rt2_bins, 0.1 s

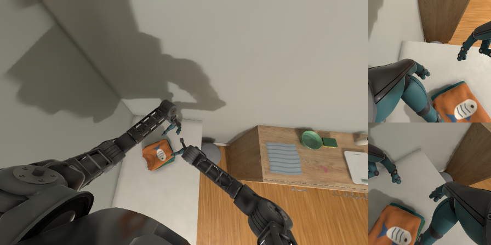R 316 114 170, -34 57 -75, 65 -44 -62, 96, tips 15 -12 123, 24 106 124, 6 106 125, -10 40 66. L 394 223 172, -65 15 -74, -61 48 63, 96, tips 15 12 123, 24 -105 124, 6 -106 125, -10 -40 66. Base. Camera 209 26 1038, 32 17 -93, 47 -88 0

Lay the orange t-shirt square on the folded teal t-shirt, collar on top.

0 128 125 134 126 127 128 0 128 128 128 128 128 128 128 128 128 128 128 128 129 128 134 126 126 128 0 128 128 128 128 128 128 128 128 128 128 128 128 128 128 128
